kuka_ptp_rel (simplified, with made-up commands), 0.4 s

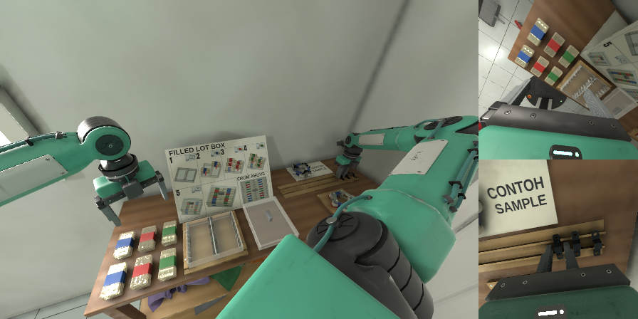R joints 41 106 -84 64 122 -60 -23, 216 -904 26, 1 0 -100, -44 -90 0, 23. L joints 99 11 -84 98 99 -96 88, 497 -64 235, 0 0 -100, 0 -100 0, 110. Torso joints 541. Base. Camera 117 -64 589, 59 -56 -58, -69 -73 0

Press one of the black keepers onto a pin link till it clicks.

R: PTP_REL {A1 -0.03, A2 -0.14, A3 0.08, A4 -0.18, A5 -0.03, A6 -0.16, A7 -0.03}
R: GRIP(0.0)
